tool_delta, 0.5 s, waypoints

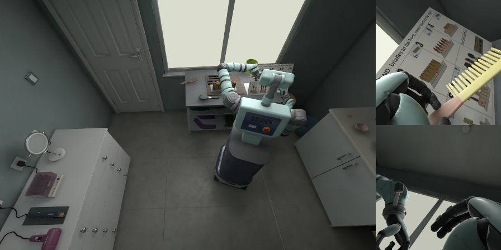R 756 1019 1110, -69 5 72, -6 -100 2, 30, tips 13 18 104, 18 61 105, 4 61 106. L 639 1031 1226, 13 99 -6, -71 5 -70, 6, tips 15 -25 91, 15 -51 91, 5 -37 53. Base. Camera 1996, -3 82 57, 100 4 0

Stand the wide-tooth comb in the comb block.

R495491544490504498499t500500500i500500500m500499500 L500500500500500500494t500494497i501505498m500500500 B500500500
